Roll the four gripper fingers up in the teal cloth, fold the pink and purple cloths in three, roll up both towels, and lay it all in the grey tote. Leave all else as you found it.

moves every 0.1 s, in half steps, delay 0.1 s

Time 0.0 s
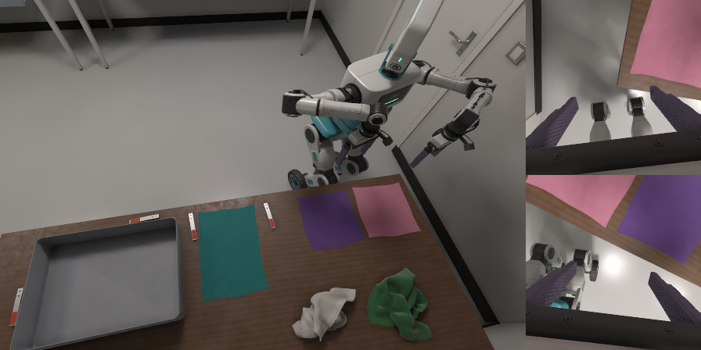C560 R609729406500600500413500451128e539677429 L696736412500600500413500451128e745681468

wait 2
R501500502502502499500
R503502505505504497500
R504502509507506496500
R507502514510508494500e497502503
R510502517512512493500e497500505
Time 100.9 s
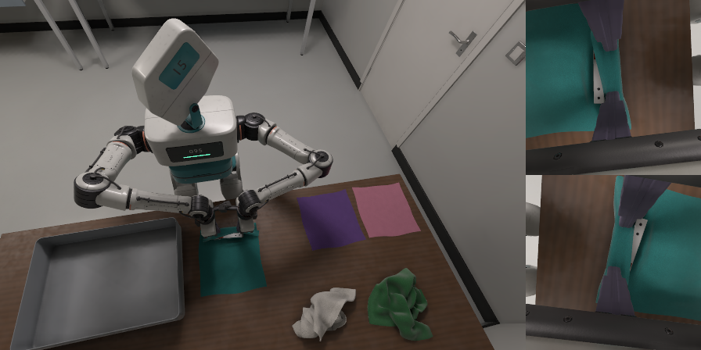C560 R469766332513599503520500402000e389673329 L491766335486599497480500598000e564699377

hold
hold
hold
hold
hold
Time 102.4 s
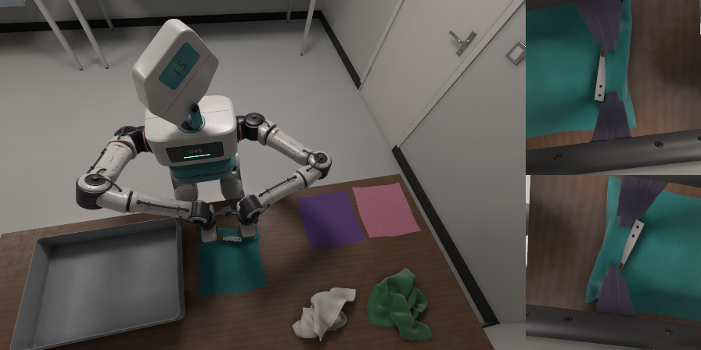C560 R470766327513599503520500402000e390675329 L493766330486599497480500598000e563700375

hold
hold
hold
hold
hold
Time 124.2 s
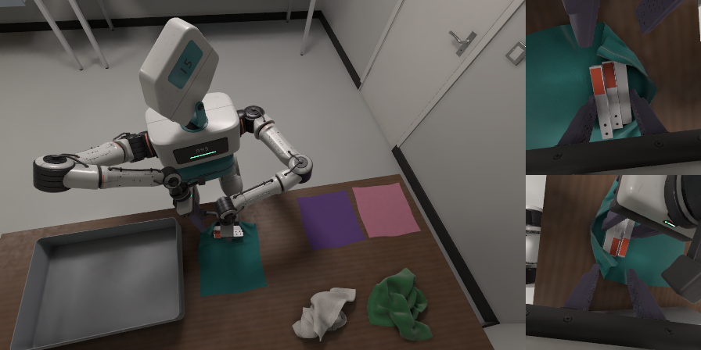C560 R456755335533591473517466407050e371658333 L480773333500600500492500600054e545699370

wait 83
L500500500500500500510
L500500500500500500508
hold
hold
hold
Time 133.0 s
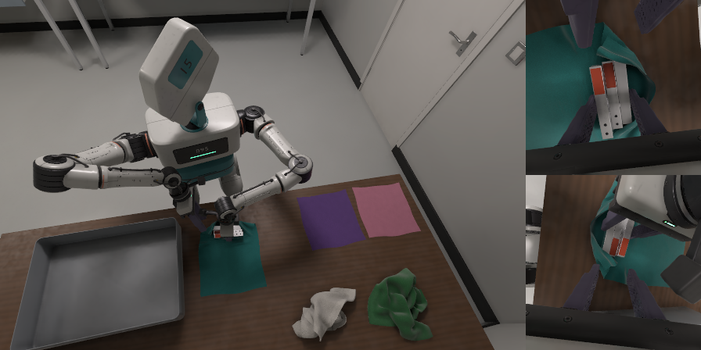C560 R456755335533591473517466407050e371658333 L480773333500600500492500600062e545699370

hold
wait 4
L500484500
L500466500
L500460500
L502464500
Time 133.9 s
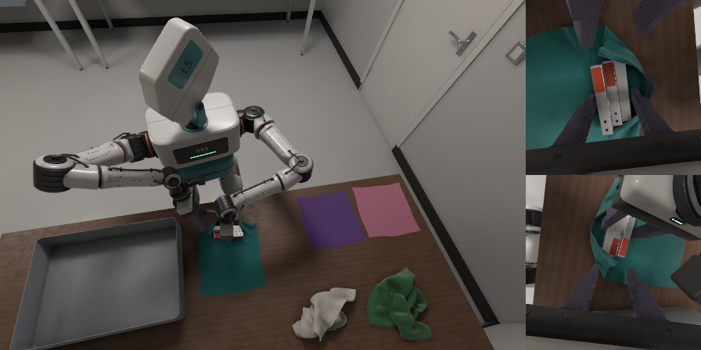C560 R456755335533591473517466407050e371658333 L480769333500600500493500600062e546696371

L500470500
R500500500502502500503 L500474500
R502500500501502502500 L504476501
R502500499503500505506 L510478502500498500503
R503500497506500508500 L519480505500496500500
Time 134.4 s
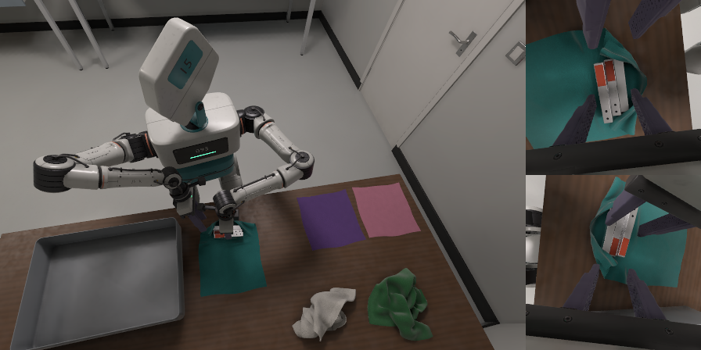C560 R456755335531591474516468407050e372657333 L481761334500600500492500600062e546693372

R503500497510502509507 L528482505500496500507
R505500495514502512500 L533484506500494500500
R507500496517500515508 L541484508500492500505
R507500496518500517500 L549486510500492500500e531490531
R510500494520500519509 L553490511500492500506e536492536
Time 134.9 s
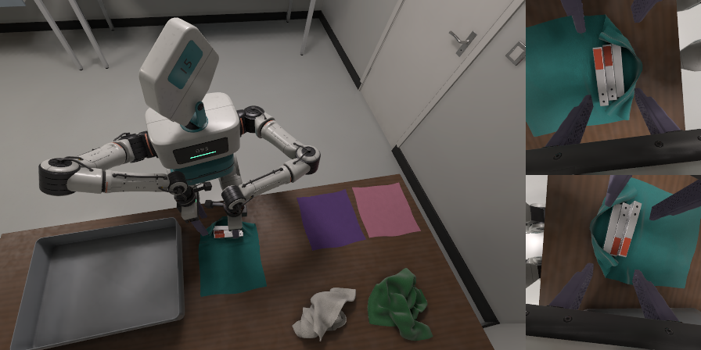C560 R457755334520597485518481403071e377660330 L490756335500600500486500599074e554691378

R510498494521500522500 L559492513500490500500e536498538
R510496494522498520500 L557494512500490500500e534500537
R505498497514498512500 L535498507
hold
L500500502502500499500
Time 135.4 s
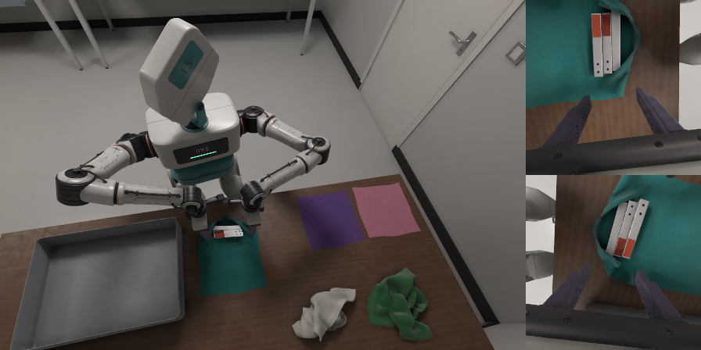C560 R459754333505600502521501402080e385663326 L502754338499600499480501598080e561691386

hold
hold
R500508500500500502469 L502512492500500500468
R500516502499500506460 L503522486500500500460
R499520504499500506460 L505526487500500500460
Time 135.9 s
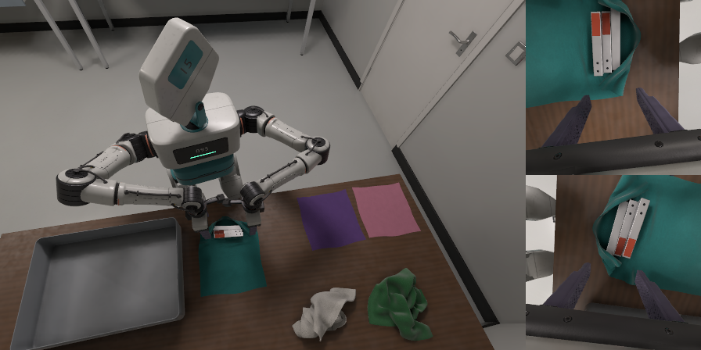C560 R459755333504600501521500402080e386664326 L503756337500600500480500598080e560692385

R497520503499500504460e516498502 L505524489498500500460
R497522503499500504460 L502524490500500500460
R498524501499500504460 L502526490500500500460
R500526500 L502526492
R500528500 L501526496
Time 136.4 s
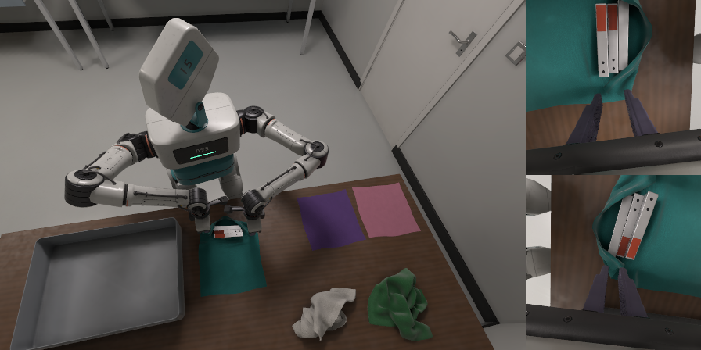C560 R459762334500600500521500402000e391665325 L504763334500600500480500598019e560696384

R500532502 L500530500
R500534500 L500532500
R500534500 L500528500
R498530500e511506497 L500524500
R500522500 L500518500
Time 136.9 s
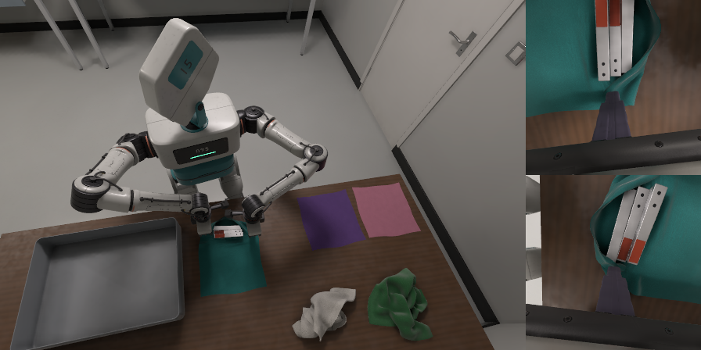C560 R459771334500600500521500402000e393668323 L504771334500600500480500598000e560700383

R500512500 L500512500
R500508500 L500508500
R500506500 L500506500
hold
hold
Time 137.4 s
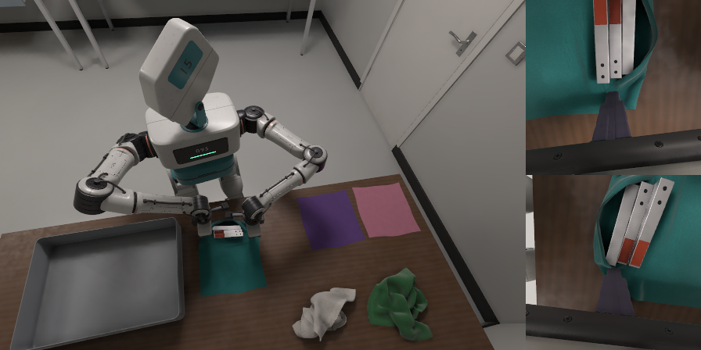C560 R459774334500600500521500402000e394669323 L504774334500600500480500598000e560701383

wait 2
R500500502 L501502502
R500502502 L501502504
R499502504 L499502506
R499502506 L498502508
R498502508 L499502512
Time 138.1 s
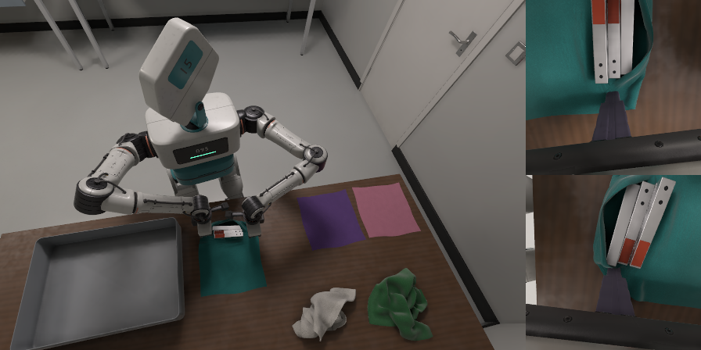C560 R459774334500600500521500402000e394669323 L503774335500600500480500598000e561701384

R498502510 L499502514
R495502513 L498502516
R494502515 L497502520
R494502517 L498502522e504492507
R493502519 L498502524
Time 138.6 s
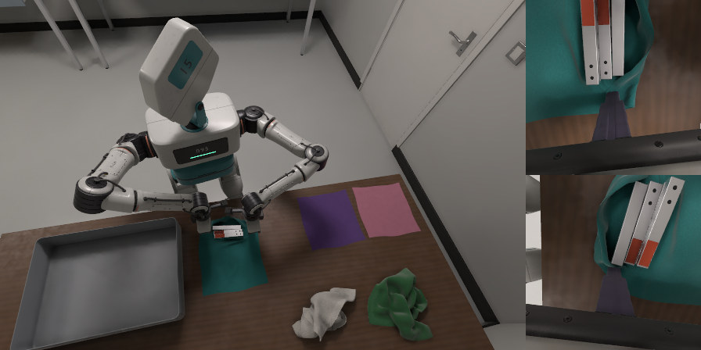C560 R457774337500600500521500402000e394668324 L503774339500600499480501598000e562700386

R491502520 L498502526
R490502522 L497502528
R488502524 L498502531
R488502524e505488505 L498502531
R494500515 L499502520
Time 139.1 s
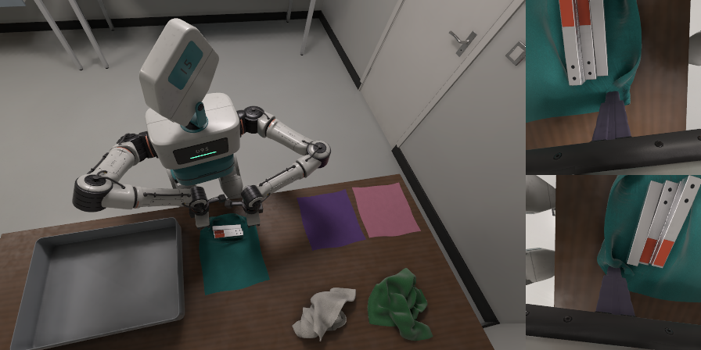C560 R455774343500600500521500402000e394666325 L503774346500600499480501598000e565700389

R499500504
hold
R500500500
hold
R499500504 L500502502
R496500507 L501500504
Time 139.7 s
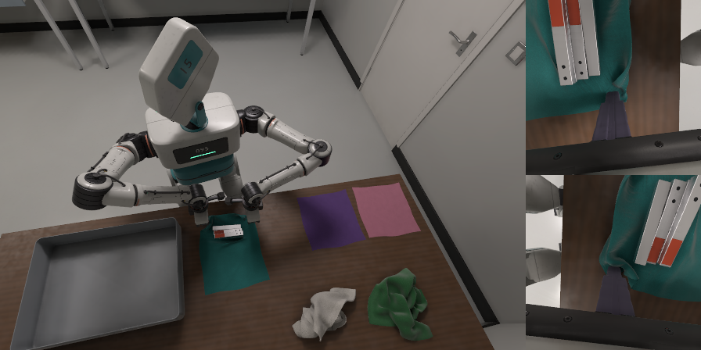C560 R454774345500600500521500402000e395665325 L502774348500600500480500598000e565700389

R496500509
R496500509 L501500504
R495500511 L502500509
R495500511 L501500511
R495502513 L501502513
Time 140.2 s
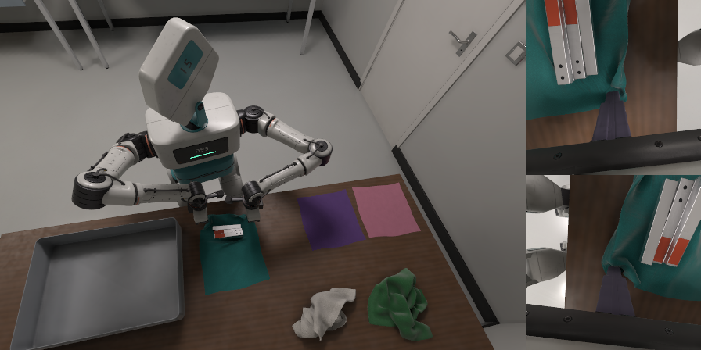C560 R453774347500600500521500402000e395665325 L503774350500600500480500598000e566700391

R493502513 L500502515
R492500515 L499502518
R492500515 L499502520
R494502515 L498502522
R494502517 L498502522
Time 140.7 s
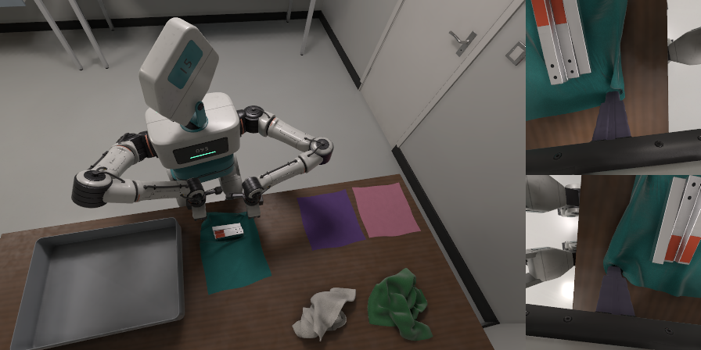C560 R451774351500600500521500402000e395664326 L503774354500600500480500598000e567700393

R492500516 L500502525
R492500516 L499502527
R495500511 L499502518
hold
hold
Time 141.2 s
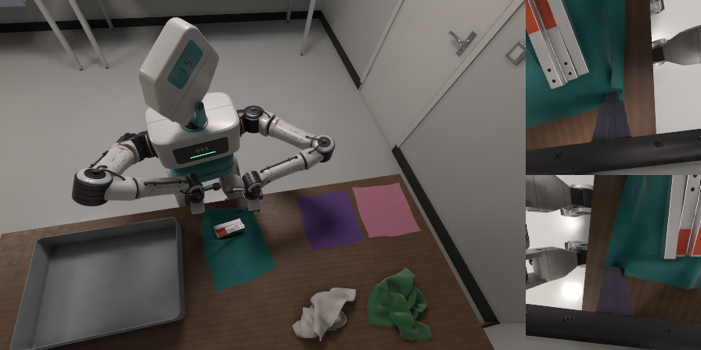C560 R450774355500600500521500402000e395663327 L502774360500600499480501598000e569700395

hold
hold
R500490500 L500492500
R500480500e489488510 L500482500
R500474500e487484511 L500474500
R500470500500500500513 L500470498500500500513
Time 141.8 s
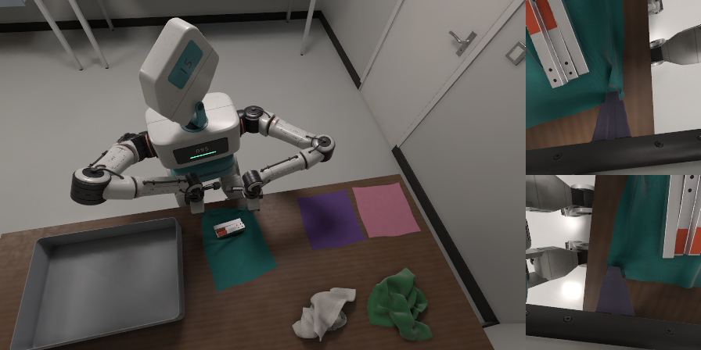C560 R450771355500600500521500402000e393661328 L502771360500600500480500598000e569698395

R503466495 L499468496
R506464491500500500540 L500464494500500500540
R512460485500500500540 L499460489500500500540
R520456478500500500540 L496456484500500500540
R524452471500500500540 L497452481500500500540
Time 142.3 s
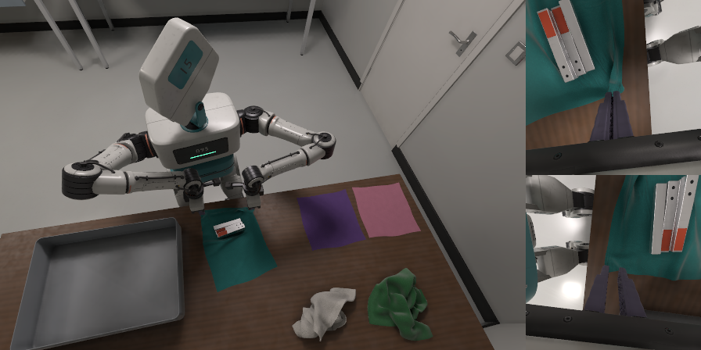C560 R452761352500600500521500402038e388659329 L502761358500600500480500598023e568694395

R524454471500500500540e496492507 L497452479500500500540e488470491
R517470482500500500523 L498470485500500500537
hold
hold
hold
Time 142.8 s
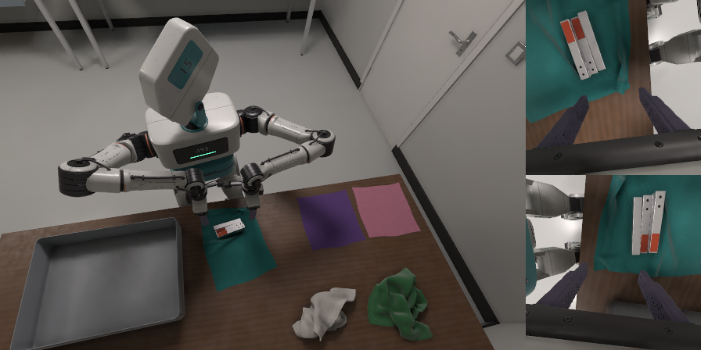C560 R456753347500600500521500402090e388658330 L501753354500600500480500598090e566690393

R509502498500516500507 L509502504500496502493
R517502496500532500514 L519502507499494504485
R523500498500536500500 L523502508499494504500
R523500498500536500506 L521502505501494504479
R521502497500536500500e526486513 L519502505500494506500
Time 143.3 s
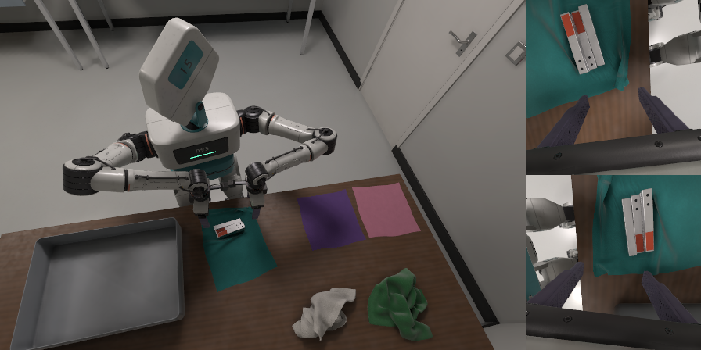C560 R460753347500600500499500400110e393656331 L505753356497600499476500597069e570691399

R521502497500536500505 L517504506499494506495
R521502497500536500500 L517502506499494504500
R521504497500536500503 L515502506500496502496
R521504497500536500500 L513502505499496504500
R521504499500536500503e523490514 L511502505499496504500
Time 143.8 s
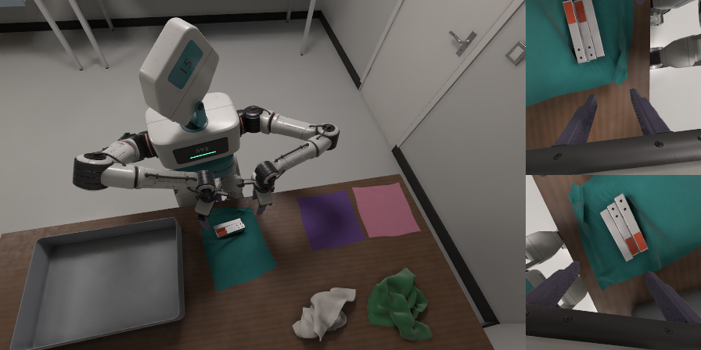C560 R465754346500600500464500407118e400654334 L510754357493600498471500596060e573694406

R519504499500536500500e523488516 L511502505501496504500
R519506499500536500500 L509504504501496502495
R521508499500536500500 L510504502500496502500
R521510499498536500505 L507502504500496502500
R520512501499536498500 L507500504499498504500
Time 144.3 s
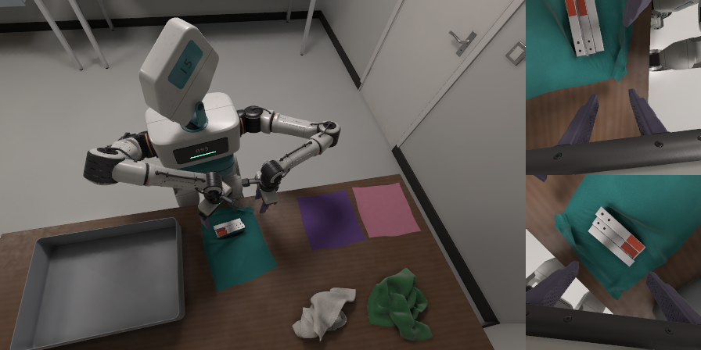C560 R471756346499600500434500425126e407652338 L513755358490599498467499595055e575695410

R518514501500536498500 L507502504499498504496
R519516499500538500500e527496515 L507504504
R519518499500538500500e529502509 L505502503500498502500
R518518501500536500500e524506504 L503502503500498502500
R518516501500534500500e521512499 L501502502501498502500
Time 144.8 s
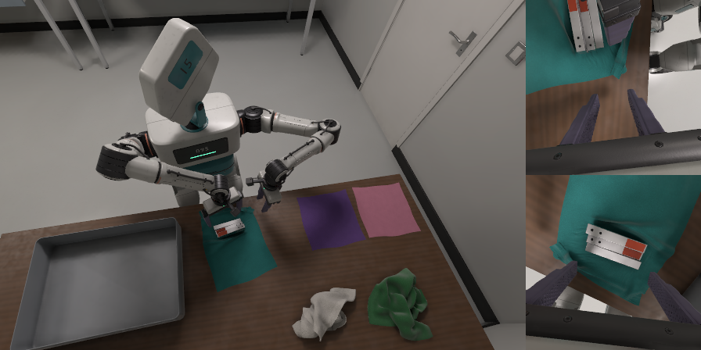C560 R476760346500600500412500453126e414653340 L514755359487599497465498594051e576697414

R510510501500520500500
hold
R500500500
R500500500500500500500
R500502498500500500494
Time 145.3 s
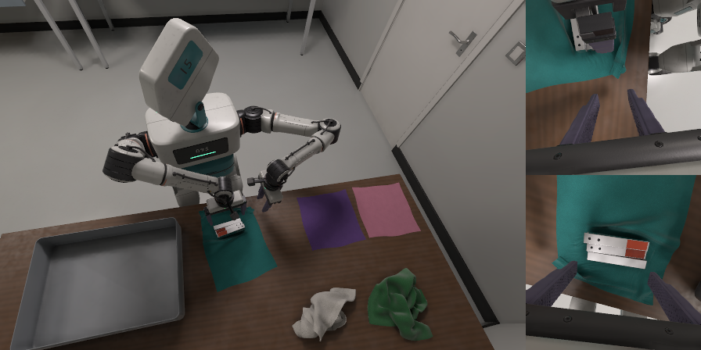C560 R478762346500600500407500464126e415654340 L514756360486599497465498594051e576697414

R498516493500498500500
R495528486500494500495
R497528489
R499522496500498498508
R500516500
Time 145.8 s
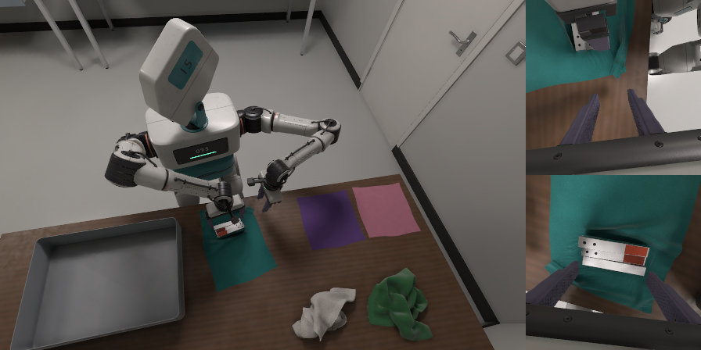C560 R478768344500600500408500462128e416657337 L514756360486599497465498594051e576697414

R500510500
hold
R500502500
hold
hold
R500506500
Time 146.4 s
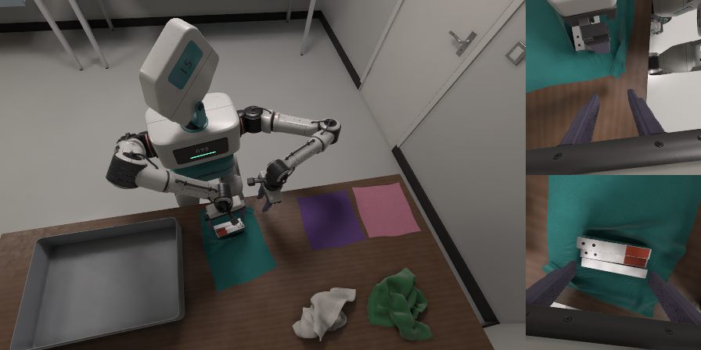C560 R478769344500600500408500461128e417657337 L514756360486599497465498594051e576697414

R500510500
R500512500
R500512500
R500514500500502500500
R500512498
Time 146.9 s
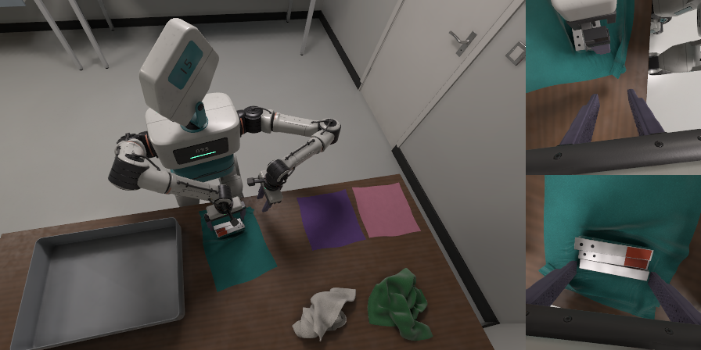C560 R477772344500600500407500462128e418659337 L514756360486599497465498594051e576697414

R500506498
R500502500
hold
hold
R500500500500500500490
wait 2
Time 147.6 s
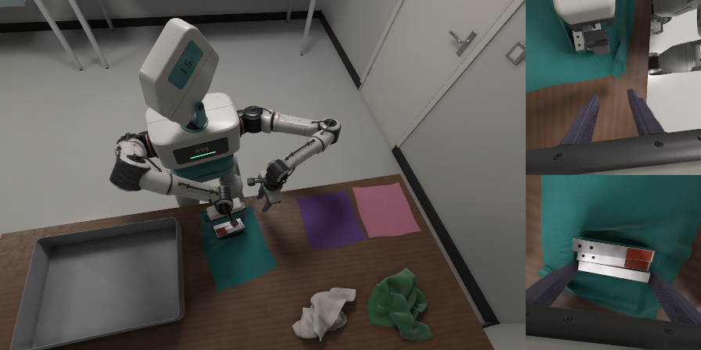C560 R478773344500600500407500462124e419659336 L514756360486599497465498594051e576697414

hold
R500500500500500500490
R500500500500500500490
R500500500500500500490
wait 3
R500488500
R500476502
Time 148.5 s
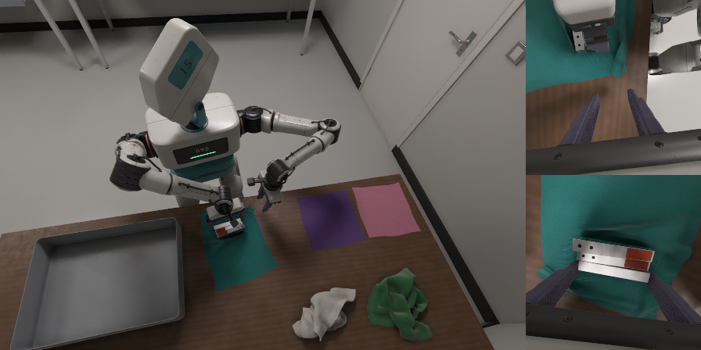C560 R478773344500600500407500462120e418659336 L514756360486599497465498594051e576697414

R500476502
R500482500
R506490493500502502500e504494507
R512498486500506500500
R514502485500508500500
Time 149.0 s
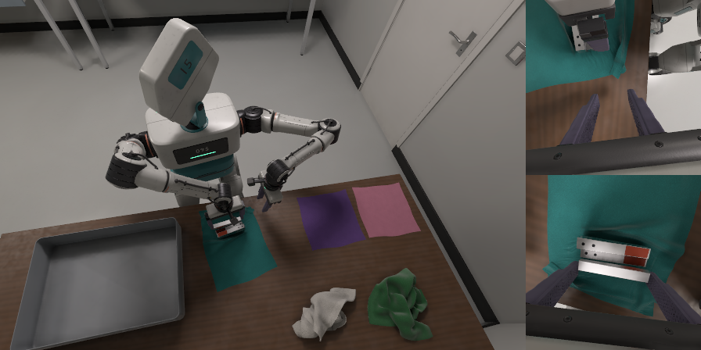C560 R478768343500600500407500463120e418658337 L514756360486599497465498594051e576697414

R512502485500508500500
R509500490
R503502495
R500504498498500500500
R500504500
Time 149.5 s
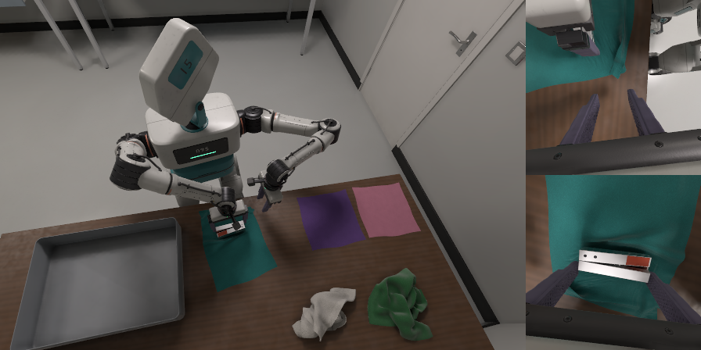C560 R481769340500600500405500468120e419659337 L514756360486599497465498594051e576697414

R500502500
hold
hold
hold
hold
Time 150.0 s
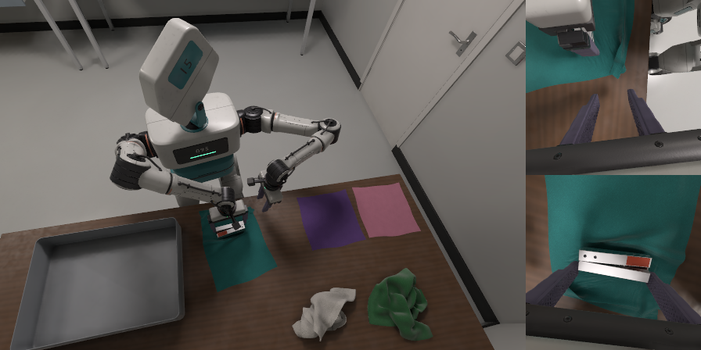C560 R481769340500600500405500468120e419659337 L514756360486599497465498594051e576697414

R500502500500500500510
hold
hold
hold
hold
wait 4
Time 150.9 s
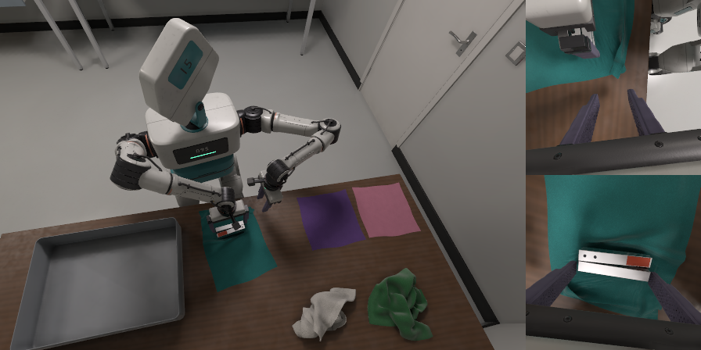C560 R481769340500600500405500468128e419659337 L514756360486599497465498594051e576697414

hold
R500484500
R500470500
R500466500
R500472500
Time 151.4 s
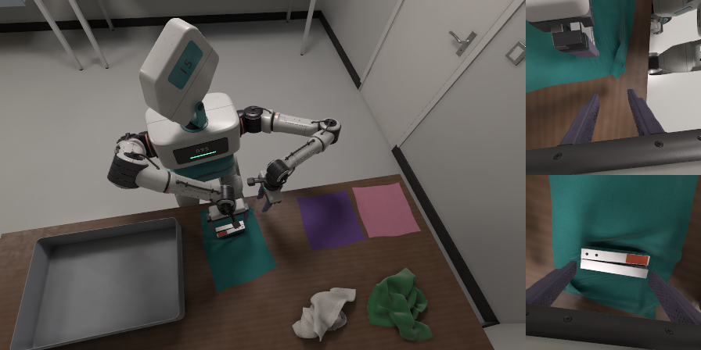C560 R481764340500600500405500468128e417657337 L514756360486599497465498594051e576697414

R498480501502498500500
R495486503502494500494 L498500500
R491488504500490500500 L496500501
R486488507498484500489 L496502501499500498497
R483488510500480498500e479488501 L494502500499500498497
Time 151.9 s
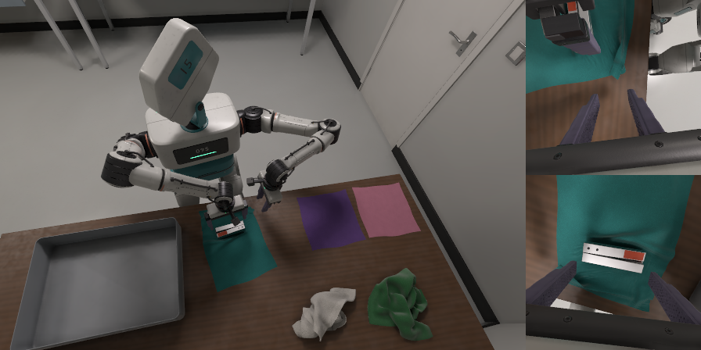C560 R479760341500600500408500460117e413655337 L514756360487599497465498594051e576697414

R479488511500476498493 L492500500500500498500
R475490510500472500500 L492500500
R474492512500470500492 L489502501500500498500
R474492514500468498500 L487502501501500496500
R472492512500466498492 L487500501
